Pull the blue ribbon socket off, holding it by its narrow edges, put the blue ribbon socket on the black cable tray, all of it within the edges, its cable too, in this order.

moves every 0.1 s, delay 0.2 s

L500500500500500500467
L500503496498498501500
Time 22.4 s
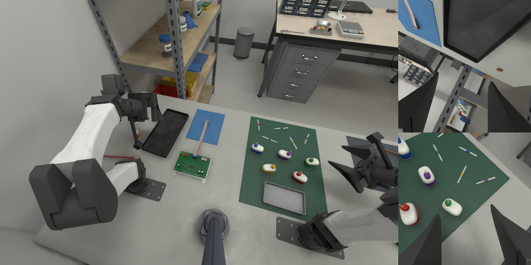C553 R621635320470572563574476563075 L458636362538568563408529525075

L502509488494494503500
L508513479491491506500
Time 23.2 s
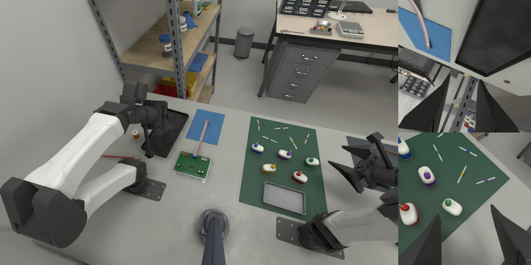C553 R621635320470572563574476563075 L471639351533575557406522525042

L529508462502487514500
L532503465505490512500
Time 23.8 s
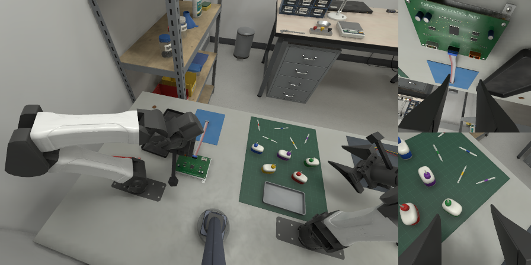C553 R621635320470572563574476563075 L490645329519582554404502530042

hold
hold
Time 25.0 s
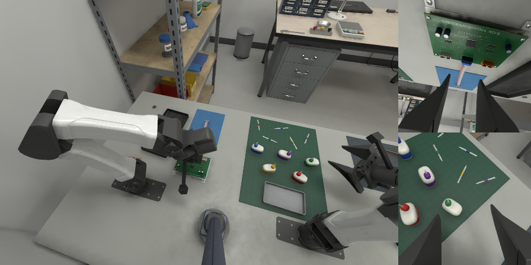C553 R621635320470572563574476563075 L495648327516580558404499528042

L505518509501502499500
L502514505500502500500
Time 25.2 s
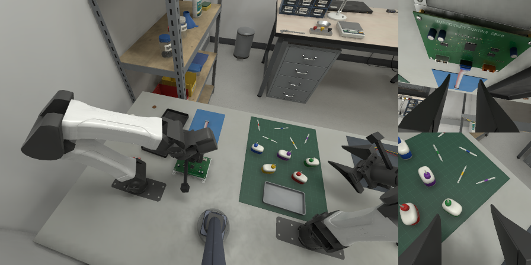C553 R621635320470572563574476563075 L496652330515579559404498527042

L500511504
L500509502499501501500
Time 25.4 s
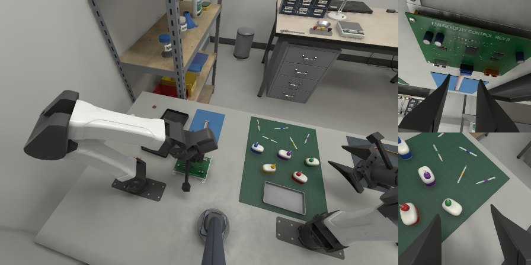C553 R621635320470572563574476563075 L497654331516578560404498527042

hold
hold
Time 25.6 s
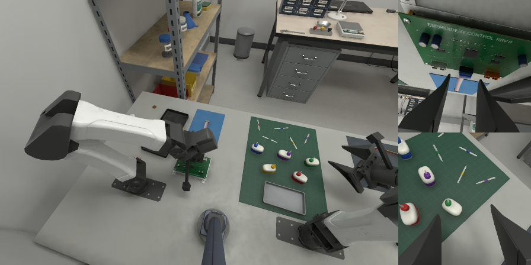C553 R621635320470572563574476563075 L497655332516578560404498527042

hold
L498505499499501501460
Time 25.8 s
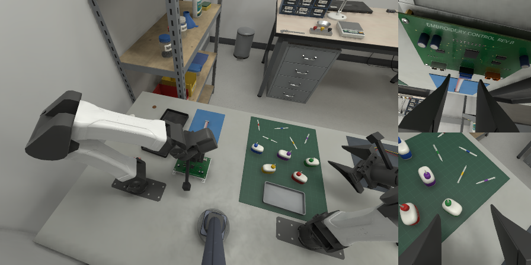C553 R621635320470572563574476563075 L497656332516578560404498528042

L498505499499501501460
L498505499499501501462
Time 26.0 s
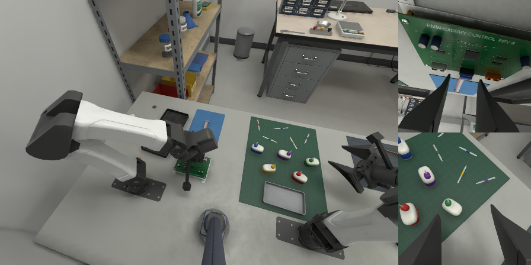C553 R621635320470572563574476563075 L497656332516578560404498528042

hold
hold
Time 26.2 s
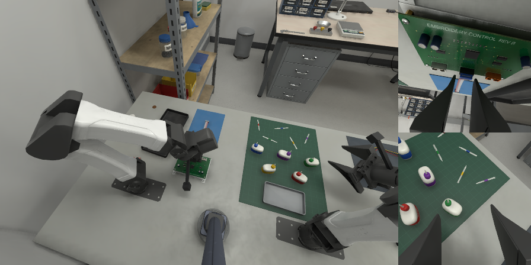C553 R621635320470572563574476563075 L497656332515578560404498528017

hold
L498497499
L496489498
L495482498499500502500
L495475498
L495469498
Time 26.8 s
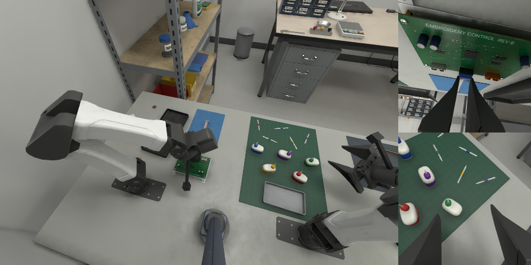C553 R621635320470572563574476563075 L497656332516578560404498528016

L496465498499501501500
L497471499499501500500
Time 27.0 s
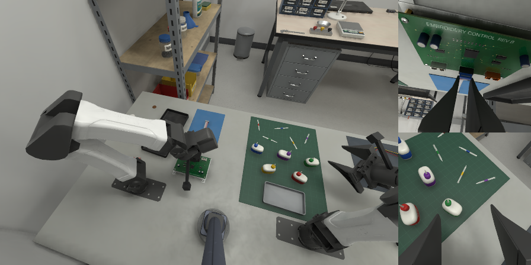C554 R621635320470572563574476563075 L497655332515578560404498528016

L497481499499501501500
L497488499499501501500
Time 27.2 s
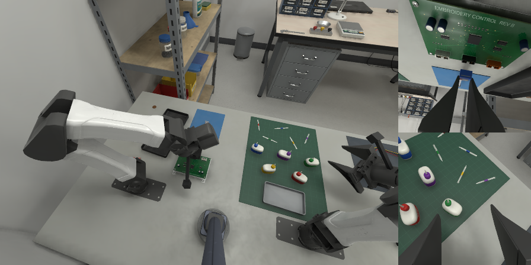C553 R621635320470572563574476563075 L497649332516578561404499528016

hold
hold
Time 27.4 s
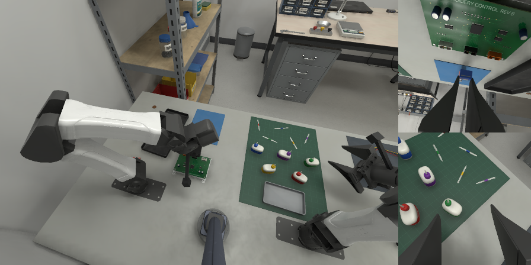C553 R621635320470572563574476563075 L497646332516578561404499527016

hold
hold
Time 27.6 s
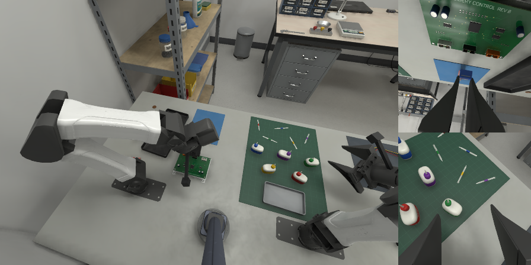C553 R621635320470572563574476563075 L497646332516578560404498527016

hold
hold
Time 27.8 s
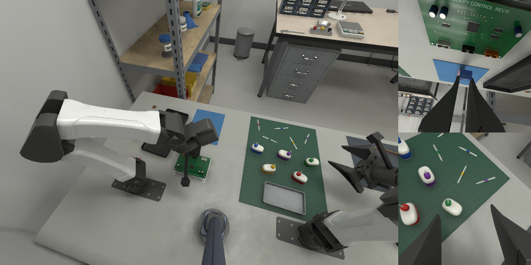C553 R621635320470572563574476563075 L496646332515578560404498527016

hold
hold
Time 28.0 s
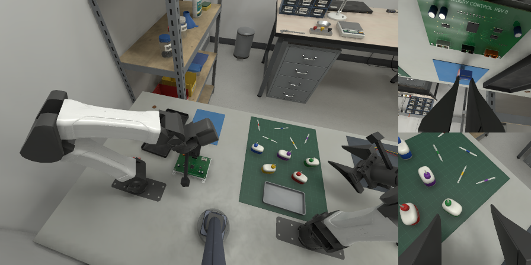C553 R621635320470572563574476563075 L496646332515578560404498527016

hold
L502492504499503501500
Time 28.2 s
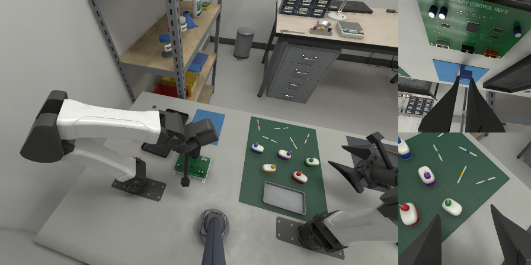C553 R621635320470572563574476563075 L496646332515578560404498527016

L503489510498505503500
L507479522497505503500
L512469533497505503500
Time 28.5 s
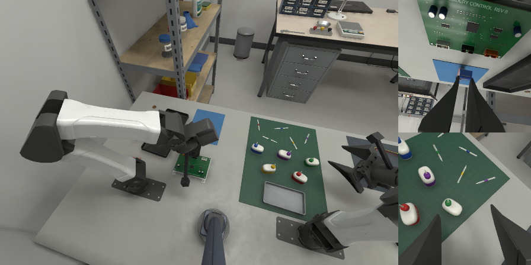C553 R621635320470572563574476563075 L496646332515578560404497528016

L516462542
L517458547498504502500
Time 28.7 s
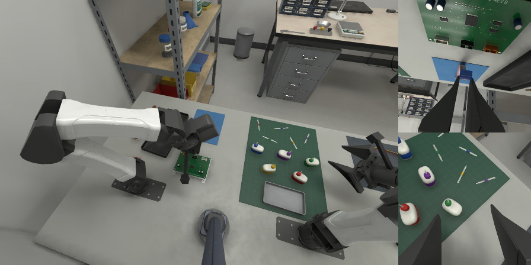C553 R621635320470572563574476563075 L496644335514579559404497528016

L515457549498503502500
L512458549498502503500
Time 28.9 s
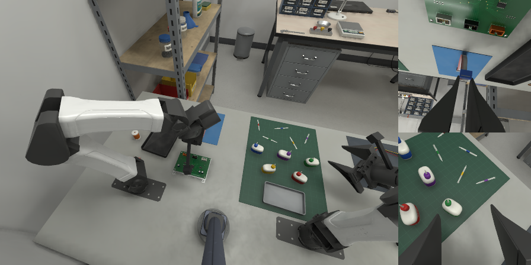C553 R621635320470572563574476563075 L498639341514580559404497527016

L506458548498501503500
L498457545498501503500
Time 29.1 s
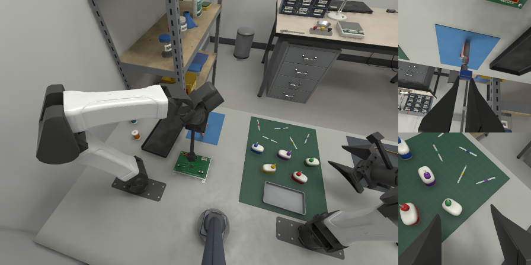C553 R621635320470572563574476563075 L501632349514579560404498526016

L481454537499501502500
L464453530500500501500
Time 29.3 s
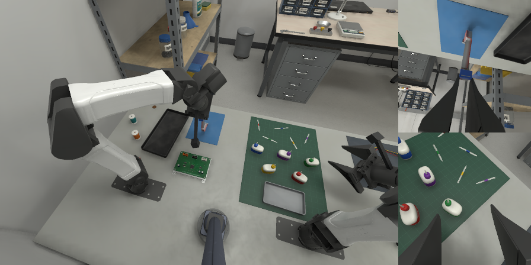C553 R621635320470572563574476563075 L504625358514579560403498525016

L448464523
L437476519499501502500
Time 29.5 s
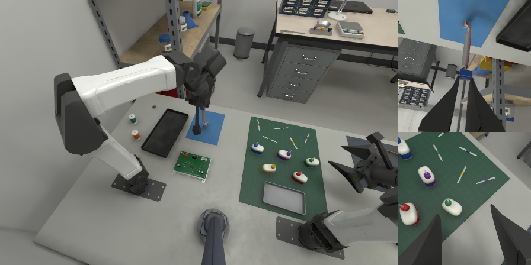C553 R621635320470572563574476563075 L503618365513578561403499523016

L433483519501501500500
L436486520503500498500
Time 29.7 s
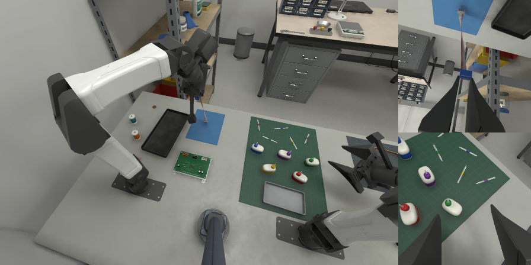C553 R621635320470572563574476563075 L497611371512577562402499520016

L442493519503500498500
L451499519502501499500
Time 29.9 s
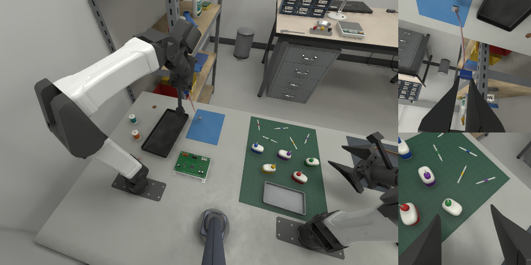C553 R621635320470572563574476563075 L486608375509577563401499516016

L466502516502501499500
L479502511502501500500
